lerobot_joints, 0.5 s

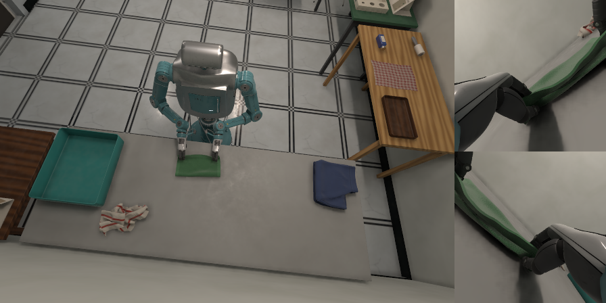R joints 6 24 -44 119 -41 -55 58, 459 -114 820, 55 0 -84, 83 8 55, 5, tips 16 40 122, 21 59 125, 4 61 125. L joints 11 25 -55 119 -47 -69 73, 442 101 818, 54 0 -84, -84 -9 -54, 5, tips 17 -39 122, 21 -58 124, 5 -60 124. Torso joints 290. Base. Camera 958 154 2195, -39 2 -92, -9 99 6
{"right_j1.pos": 6.1, "right_j2.pos": 24.1, "right_j3.pos": -44.2, "right_j4.pos": 119.4, "right_j5.pos": -41.3, "right_j6.pos": -55.4, "right_j7.pos": 58.4, "right_grip.pos": 6, "right_thumb_x.pos": 16.2, "right_thumb_y.pos": 39.7, "right_thumb_z.pos": 122.1, "right_index_x.pos": 21.5, "right_index_y.pos": 59.3, "right_index_z.pos": 124.7, "right_middle_x.pos": 4.3, "right_middle_y.pos": 60.6, "right_middle_z.pos": 124.7, "left_j1.pos": 10.9, "left_j2.pos": 24.5, "left_j3.pos": -54.7, "left_j4.pos": 119.1, "left_j5.pos": -46.8, "left_j6.pos": -68.6, "left_j7.pos": 73.0, "left_grip.pos": 5, "left_thumb_x.pos": 16.8, "left_thumb_y.pos": -39.2, "left_thumb_z.pos": 122.3, "left_index_x.pos": 20.9, "left_index_y.pos": -58.0, "left_index_z.pos": 124.3, "left_middle_x.pos": 4.5, "left_middle_y.pos": -59.8, "left_middle_z.pos": 124.4, "t1.pos": 289.6, "forward.pos": 0.0, "left.pos": 0.0, "turn_left.pos": 0.0}

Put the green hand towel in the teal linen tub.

{"right_j1.pos": 7.5, "right_j2.pos": 25.3, "right_j3.pos": -43.2, "right_j4.pos": 123.4, "right_j5.pos": -36.1, "right_j6.pos": -57.1, "right_j7.pos": 55.6, "right_grip.pos": 0, "right_thumb_x.pos": 16.8, "right_thumb_y.pos": 51.7, "right_thumb_z.pos": 117.6, "right_index_x.pos": 20.7, "right_index_y.pos": 48.3, "right_index_z.pos": 120.7, "right_middle_x.pos": 4.7, "right_middle_y.pos": 55.4, "right_middle_z.pos": 122.5, "left_j1.pos": 11.6, "left_j2.pos": 25.3, "left_j3.pos": -53.2, "left_j4.pos": 123.3, "left_j5.pos": -43.3, "left_j6.pos": -69.4, "left_j7.pos": 70.4, "left_grip.pos": 0, "left_thumb_x.pos": 17.6, "left_thumb_y.pos": -52.2, "left_thumb_z.pos": 117.3, "left_index_x.pos": 19.9, "left_index_y.pos": -47.0, "left_index_z.pos": 120.4, "left_middle_x.pos": 4.6, "left_middle_y.pos": -54.7, "left_middle_z.pos": 122.3, "t1.pos": 289.6, "forward.pos": -0.1, "left.pos": 0.0, "turn_left.pos": 0.0}
